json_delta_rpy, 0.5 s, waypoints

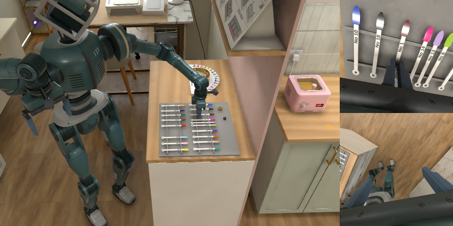R 375 -300 506, 0 0 -100, 0 -100 0, 110. L 387 466 27, 0 0 -100, 70 -71 0, 7. Base. Camera 1137 -554 1191, -51 53 -68, 73 68 -1

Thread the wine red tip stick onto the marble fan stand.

{"left": {"position": {"x": -7.1, "y": 7.7, "z": 24.9}, "rotation": {"roll": -0.7, "pitch": -0.2, "yaw": 0.1}, "grip": 0.00}, "base": {"forward": 0.5, "left": -0.4, "turn_left": 0.0}}
